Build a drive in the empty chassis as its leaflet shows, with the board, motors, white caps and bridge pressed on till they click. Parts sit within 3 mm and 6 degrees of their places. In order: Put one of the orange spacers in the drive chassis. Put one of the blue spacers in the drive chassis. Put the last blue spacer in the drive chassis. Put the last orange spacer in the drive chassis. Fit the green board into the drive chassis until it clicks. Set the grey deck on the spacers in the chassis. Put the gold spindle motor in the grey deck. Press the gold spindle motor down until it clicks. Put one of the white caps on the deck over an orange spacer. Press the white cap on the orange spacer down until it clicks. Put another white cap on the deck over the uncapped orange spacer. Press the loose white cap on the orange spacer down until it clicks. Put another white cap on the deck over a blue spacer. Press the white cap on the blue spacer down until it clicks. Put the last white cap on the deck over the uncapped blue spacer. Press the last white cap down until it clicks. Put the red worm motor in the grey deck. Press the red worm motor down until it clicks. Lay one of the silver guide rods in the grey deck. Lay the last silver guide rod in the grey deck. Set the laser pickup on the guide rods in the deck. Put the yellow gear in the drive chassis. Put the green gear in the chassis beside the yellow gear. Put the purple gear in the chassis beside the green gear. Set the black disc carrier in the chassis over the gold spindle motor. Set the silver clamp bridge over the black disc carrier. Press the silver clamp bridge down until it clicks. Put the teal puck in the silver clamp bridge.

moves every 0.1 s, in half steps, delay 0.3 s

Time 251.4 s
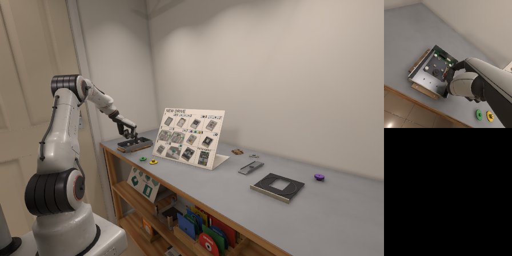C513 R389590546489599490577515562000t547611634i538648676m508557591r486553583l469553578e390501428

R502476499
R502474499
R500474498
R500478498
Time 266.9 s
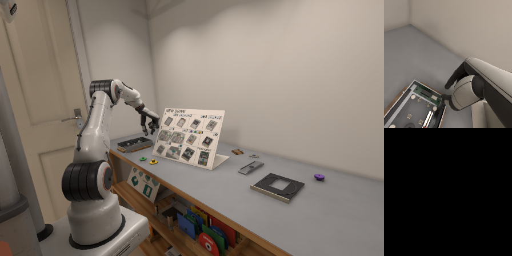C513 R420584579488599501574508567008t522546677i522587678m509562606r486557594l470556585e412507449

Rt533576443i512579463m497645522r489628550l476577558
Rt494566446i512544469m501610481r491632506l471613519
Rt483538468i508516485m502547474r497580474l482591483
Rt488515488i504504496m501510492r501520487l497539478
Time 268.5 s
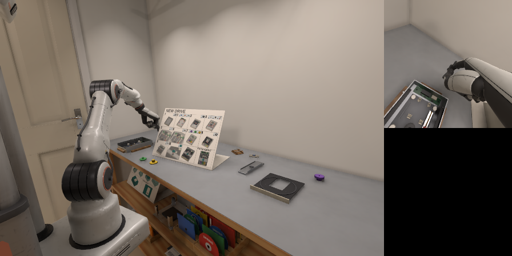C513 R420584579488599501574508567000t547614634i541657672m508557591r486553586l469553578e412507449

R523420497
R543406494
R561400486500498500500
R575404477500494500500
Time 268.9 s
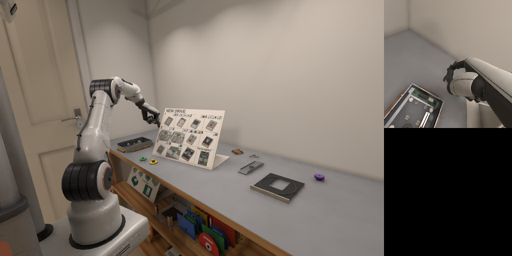C513 R422573579488599502574508567000t547611634i541656672m508557591r486554584l469553577e412506448

R583414470498492500500
R589422463498492500500
R593430456500492500500
R594438448500492500500
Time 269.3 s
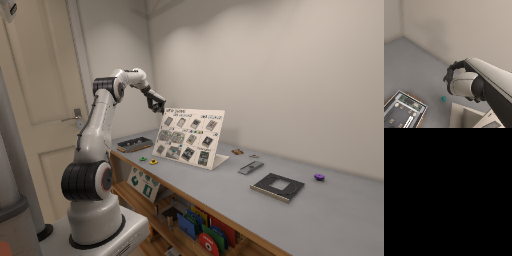C513 R435553576488599501572508569000t547611634i541656672m508557591r486554584l469553577e417505447

R598442443499490498500
R596450441499490498500
R597454437500490500500
R596458434500490500500
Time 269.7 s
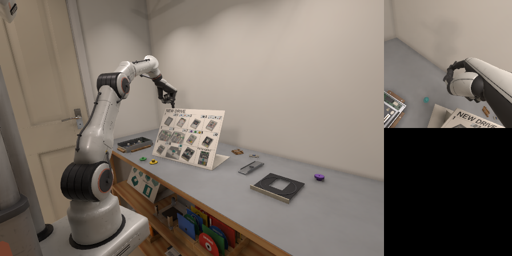C513 R455539567488599500567508574000t547611634i541656672m508557591r486554584l469553577e424501442

R596464432499490498500
R597468428499490498500
R595474428498490500500
R596478426498488500500
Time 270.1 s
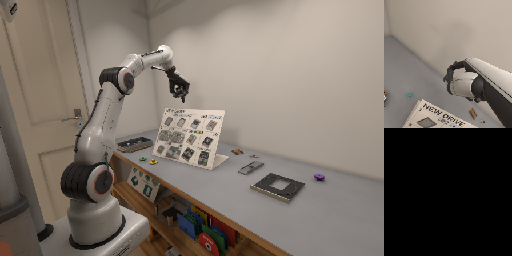C513 R476530554489599499561508579000t547611634i541656672m508557591r486554584l469553577e432497434

R596484424499488498500
R597488422499488498500
R593492421500488498500
R595498420499486498500
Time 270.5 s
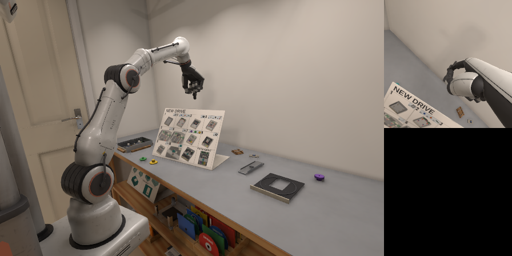C513 R497525539490599497554508584000t547611634i541656672m508557591r486554584l469553577e439495428

R591504421498486500500
R591514421498486500500
R591522421499486498500
R588528422499486498500
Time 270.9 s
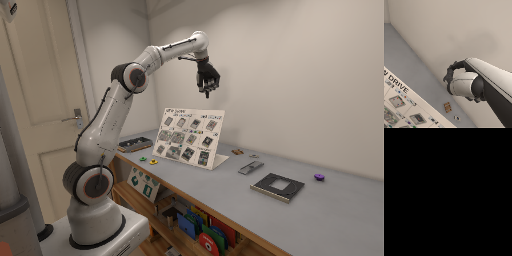C513 R515523524492600497546507588000t547611634i541656672m508557591r486554584l469553577e447495423

R585538426499486498500
R583548427499484498500
R578558432499484498500
R574574439499484498500
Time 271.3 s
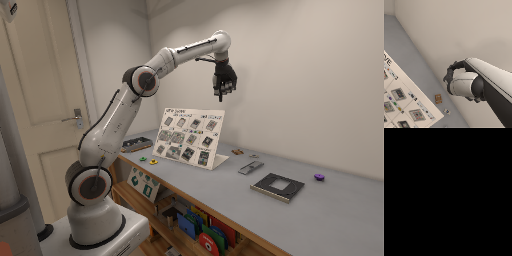C513 R538529506493600495535507594000t547611634i541656672m508557591r486554584l469553577e456499419

R563586451500484500500
R554596461500484498500
R546604472499486498500
R533612483499486498500
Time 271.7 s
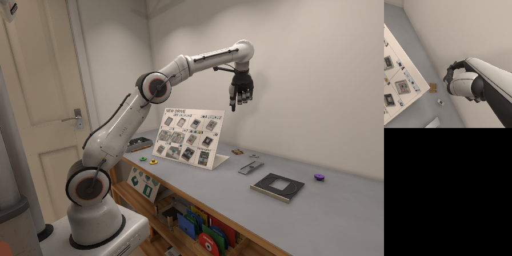C513 R555543492495600495523506597000t547611634i541656672m508557591r486554584l469553577e467504416

R521618497499486498500
R512616509501488496500
R505608515500490498500
R498592518500492498500
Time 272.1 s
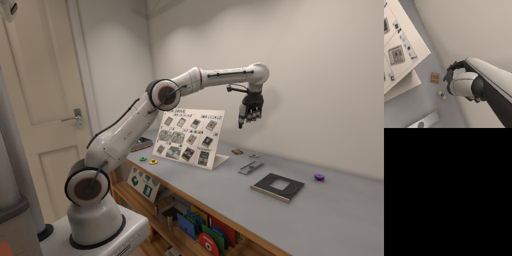C513 R565567488497600494512507599000t547611634i541656672m508557591r486554584l469553577e474510415

R493572519
R492546515500498498500
R494526509500498498500
hold
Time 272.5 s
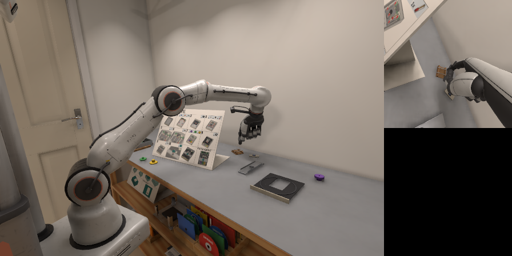C513 R566590491498600493505507600000t547611634i541656672m508557591r486554584l469553577e478516417

hold
R498496500
hold
hold
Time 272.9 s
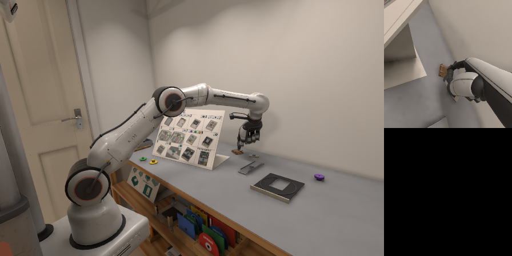C513 R565595493499600493504507600000t547611634i541656672m508557591r486554584l469553577e478517418

hold
R496498499
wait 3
R494498501
R487498501
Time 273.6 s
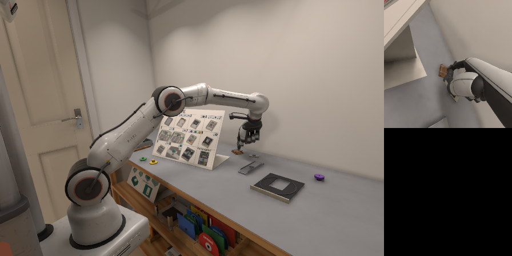C513 R565595493499600494504507600000t547611634i541656672m508557591r486554584l469553577e478516418

R483496502
R482498500
R488504499
R494512499
R498514500
